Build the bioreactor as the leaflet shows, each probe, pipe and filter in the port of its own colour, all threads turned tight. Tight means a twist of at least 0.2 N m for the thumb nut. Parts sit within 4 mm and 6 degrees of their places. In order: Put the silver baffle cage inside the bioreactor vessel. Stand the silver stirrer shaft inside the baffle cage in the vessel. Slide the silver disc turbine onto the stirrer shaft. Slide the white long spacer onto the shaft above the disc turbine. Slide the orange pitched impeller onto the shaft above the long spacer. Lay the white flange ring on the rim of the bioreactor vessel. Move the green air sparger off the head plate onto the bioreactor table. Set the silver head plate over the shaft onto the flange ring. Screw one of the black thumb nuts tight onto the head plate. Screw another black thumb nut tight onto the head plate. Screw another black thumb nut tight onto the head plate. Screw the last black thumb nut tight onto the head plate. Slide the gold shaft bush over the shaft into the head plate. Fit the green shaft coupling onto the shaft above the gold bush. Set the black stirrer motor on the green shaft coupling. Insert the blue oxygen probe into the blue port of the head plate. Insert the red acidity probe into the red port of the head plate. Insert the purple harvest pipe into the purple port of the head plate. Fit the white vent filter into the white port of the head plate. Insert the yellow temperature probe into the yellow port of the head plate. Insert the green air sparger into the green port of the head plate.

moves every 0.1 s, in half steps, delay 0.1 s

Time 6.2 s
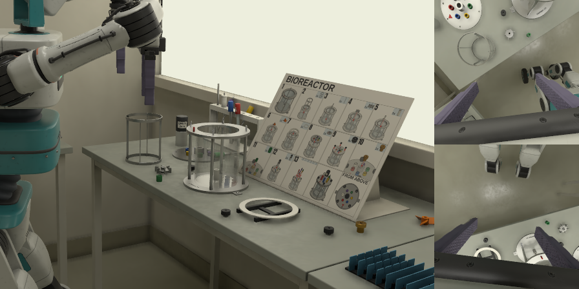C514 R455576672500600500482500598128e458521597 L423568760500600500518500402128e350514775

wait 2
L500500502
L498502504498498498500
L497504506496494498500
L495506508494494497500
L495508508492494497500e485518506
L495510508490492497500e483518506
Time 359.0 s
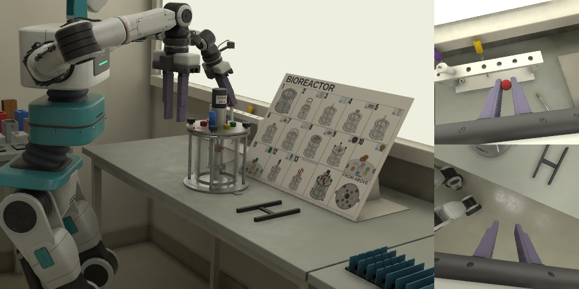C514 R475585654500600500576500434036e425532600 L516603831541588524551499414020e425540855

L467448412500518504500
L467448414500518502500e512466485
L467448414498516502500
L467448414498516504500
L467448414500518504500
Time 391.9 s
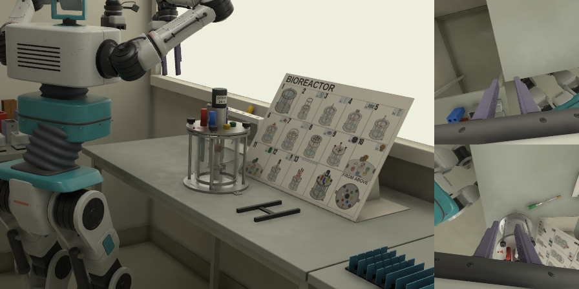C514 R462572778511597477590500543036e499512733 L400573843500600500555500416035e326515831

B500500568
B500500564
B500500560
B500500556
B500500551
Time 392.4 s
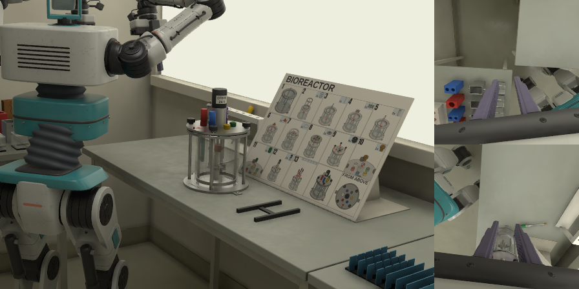C514 R445572798517597480576500565036e493512764 L369573845500600500575500433035e301515814

B500500545
R502500498500500500500 B500500539
B500500533
L502500500 B500500528
B500500521
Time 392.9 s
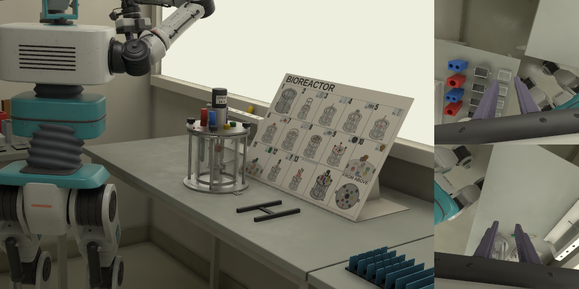C514 R433572808520597483564500577036e485512783 L349573841500600500585500447035e287515800

B500500515
L502500500 B500500508
hold
hold
hold
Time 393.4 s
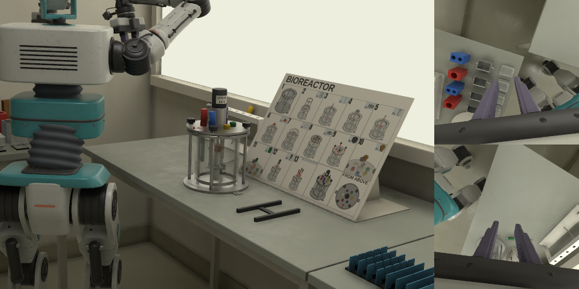C514 R428572810521597484560500580036e482512788 L344573840500600500587500451035e284515795

hold
R523508513500492500497e511496487
R551516528502482500500e524502479
R574522538502476498500e537512472
R590526546502470498500e541518470
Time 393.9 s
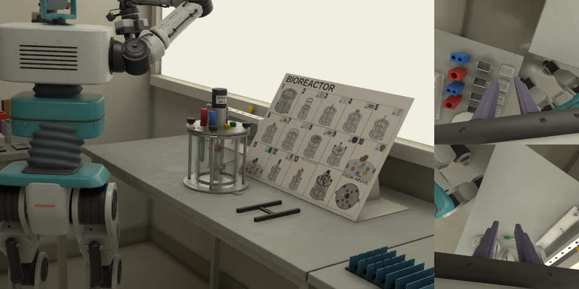C514 R434574813522597486555500583036e485512785 L344573840500600500587500451035e284515795

R595528551504466498500e547528471
R595530551504466498500e547538475
R595530551504466496500e543542476
R597530553504466496500e539540474
R595530552504466498500
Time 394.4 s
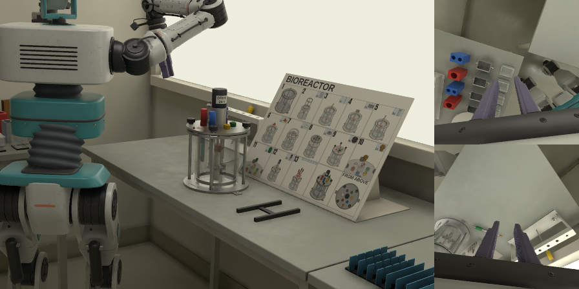C514 R460582826525597496527497596033e497521778 L344573840500600500587500451035e284515795

R595528551504468498500
R595528551504468498500
R595530552504466498500
R593530552504466498500
R593530552504466498500
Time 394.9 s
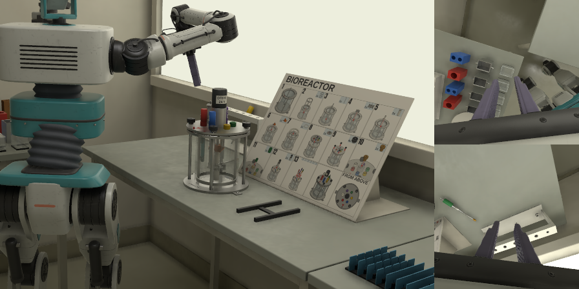C514 R486590841525597507496494600033e506532771 L344573840500600500587500451035e284515795

R593528552504466498500
R593528552504466498500
R593528552504468498500
R593528552504468500500
R591528554506466501500
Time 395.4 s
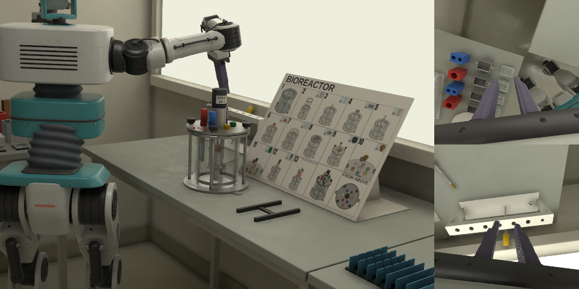C514 R512598854521596517465492593033e508539769 L344573840500600500587500451035e284515795

R589528552506466499500
R576522544504472498500
R554516536504480500500
R528508521504490500500
hold
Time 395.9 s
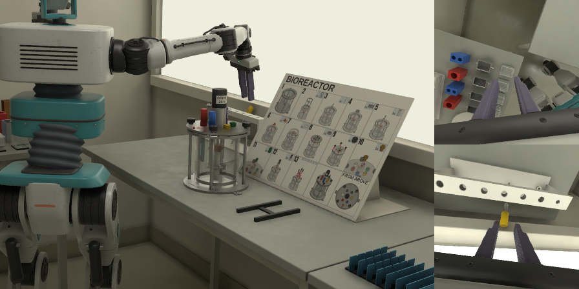C514 R534605866514596524441489580033e505542777 L344573840500600500587500451035e284515795

R500498504
hold
hold
R500518500
R500536500
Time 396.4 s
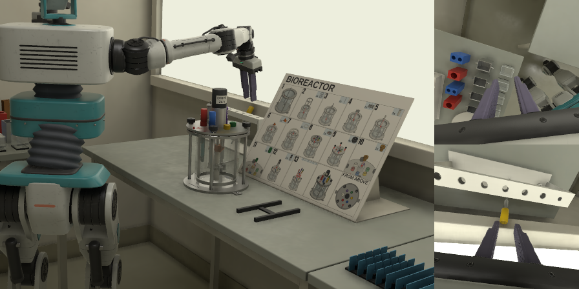C514 R535605867514596526440488579033e505542777 L344573840500600500587500451035e284515795

R500544500e500506500
R500544500
R500540500
R500538500
R500524500
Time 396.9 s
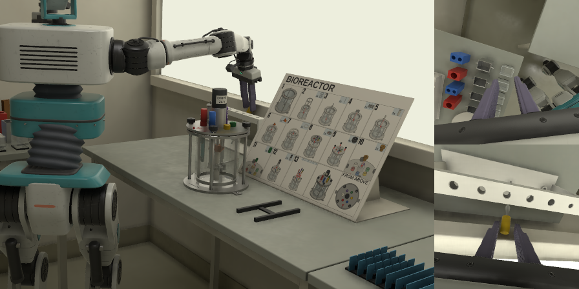C514 R535616867515596526440488579033e505545778 L344573840500600500587500451035e284515795

hold
hold
hold
R500500500500498500467
hold
hold
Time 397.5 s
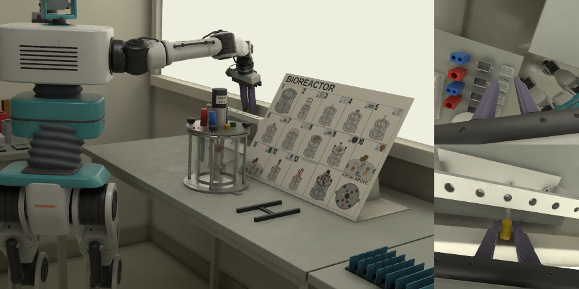C514 R535619867514596526440488579033e505546778 L344573840500600500587500451035e284515795

hold
hold
hold
R500496500
R498482498500500498500
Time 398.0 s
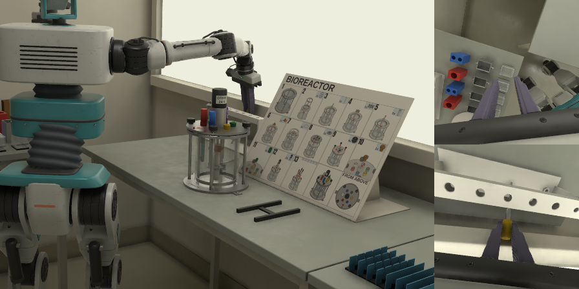C514 R535619867514596526439488579020e505546778 L344573840500600500587500451035e284515795

R496466498500500496500
R496462496508500483500
R496464496516502467500
R494466497518500460500
R496468498518500460500
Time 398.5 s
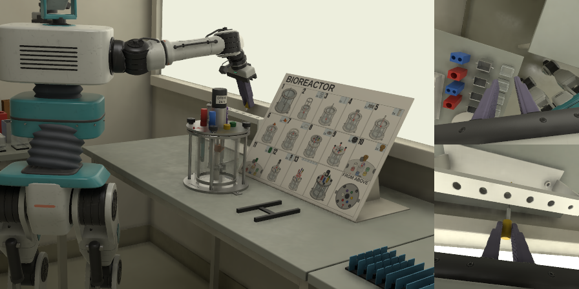C514 R534611866531589533438493578020e509544771 L344572840500600500587500451035e284515795

R496468498520500460500e516518465
R496466498518500462500
R498456500511500477500
R500444502
R500430500
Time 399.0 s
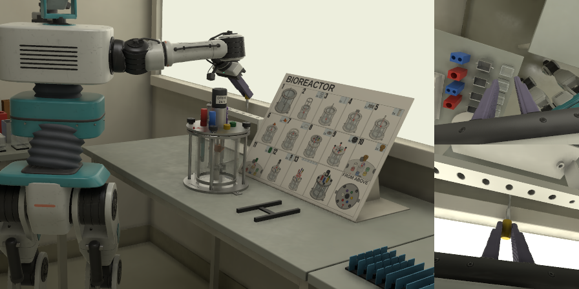C514 R533600866555571545437500578020e512546763 L344573840500600500587500451035e284515795

R500420498500506502500
R501414494497526506500
R495414489493546511500e463442566
R464432482492562517500e447436579
R433454473496570520500e439440578
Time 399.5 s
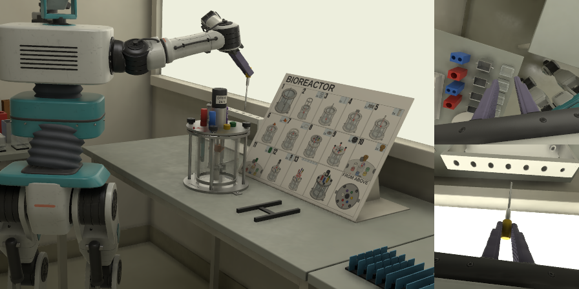C514 R532578864558576528458499591020e508538769 L344573840500600500587500451035e284515795

R411470466498570520500e438452572
R401478463500570520500
R397484465502572522500
R395484467504572523500e443466540
R393482468506570521500e447456524
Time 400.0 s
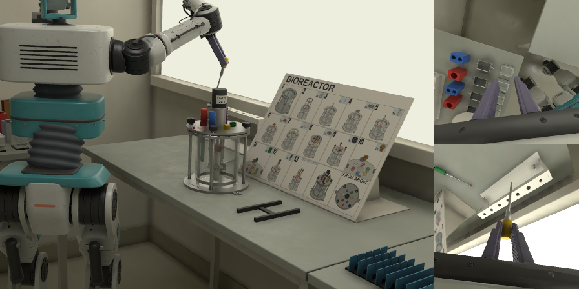C514 R506571855547588490525498597020e492526788 L344573840500600500587500451035e284515795

R393478470510570519500e459460512
R392482472514572520500e474468501
R394482474516572518500e487474493
R394482474517572514500e497478488
R394482476519572512500e508482481
